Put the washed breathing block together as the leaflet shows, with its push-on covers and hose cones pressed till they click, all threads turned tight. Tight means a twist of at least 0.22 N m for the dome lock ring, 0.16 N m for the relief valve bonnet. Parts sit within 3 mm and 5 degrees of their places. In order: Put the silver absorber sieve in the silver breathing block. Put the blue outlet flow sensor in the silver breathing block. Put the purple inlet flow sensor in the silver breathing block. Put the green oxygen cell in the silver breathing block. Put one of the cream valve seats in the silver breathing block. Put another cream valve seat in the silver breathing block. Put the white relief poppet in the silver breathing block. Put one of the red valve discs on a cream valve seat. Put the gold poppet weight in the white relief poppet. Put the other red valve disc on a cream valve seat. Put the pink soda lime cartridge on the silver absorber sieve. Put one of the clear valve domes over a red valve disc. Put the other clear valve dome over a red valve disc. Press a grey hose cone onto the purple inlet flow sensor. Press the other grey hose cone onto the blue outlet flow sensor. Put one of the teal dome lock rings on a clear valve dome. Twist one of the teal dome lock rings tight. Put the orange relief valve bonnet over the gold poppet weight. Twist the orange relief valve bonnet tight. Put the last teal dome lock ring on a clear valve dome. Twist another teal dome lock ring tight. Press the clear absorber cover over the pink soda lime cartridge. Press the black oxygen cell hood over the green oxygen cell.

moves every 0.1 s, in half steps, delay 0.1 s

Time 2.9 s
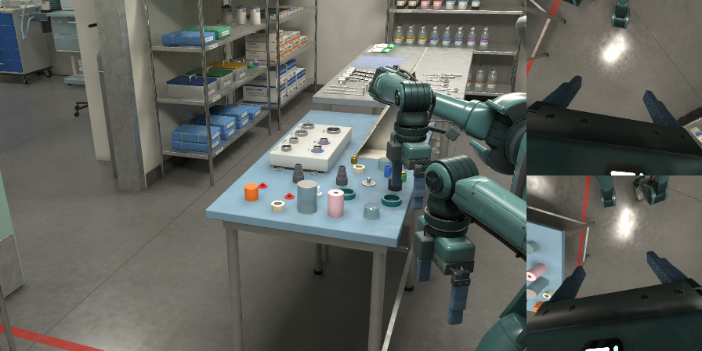C523 R572629526499600499515500401110e578587601 L567639444500600499516499401110e606595381

B555519512
B550517511
B542514509
B532511506
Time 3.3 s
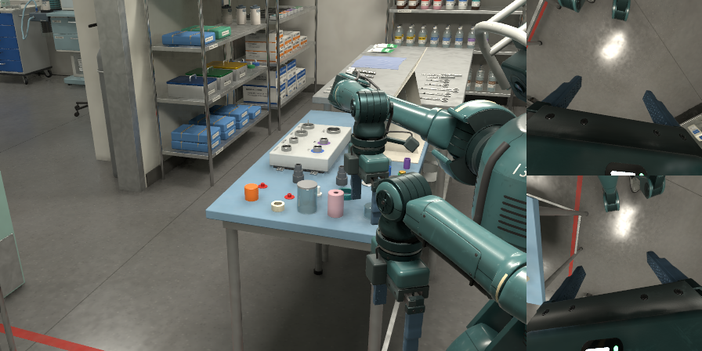C523 R548629511500600500518500402110e551587586 L546639428500600499519499402110e587595367

B521507504
B510503502
B504501499
B507500495
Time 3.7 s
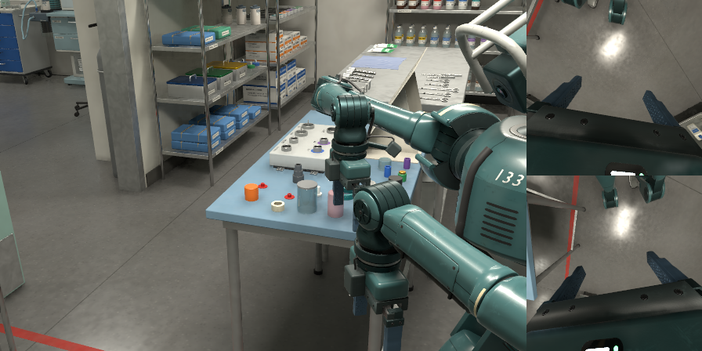C523 R541629506500600500519500402110e540587580 L539639423500600499520499402110e579595361

B515501491
B524501488
B531502484
B537502481
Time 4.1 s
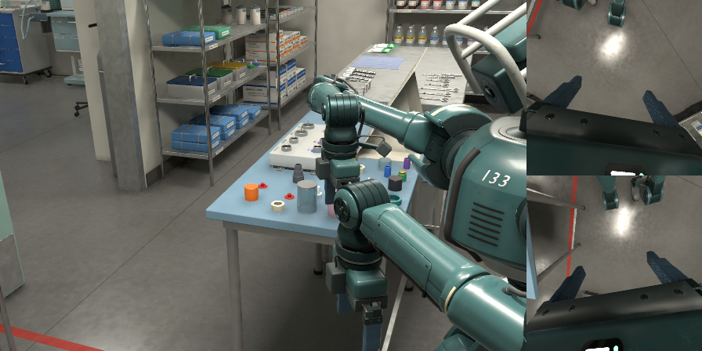C523 R534629507499600500516500401110e537587580 L530639424500600499517499401110e571595361

B542502477
B548502474
B553502471
B558502469
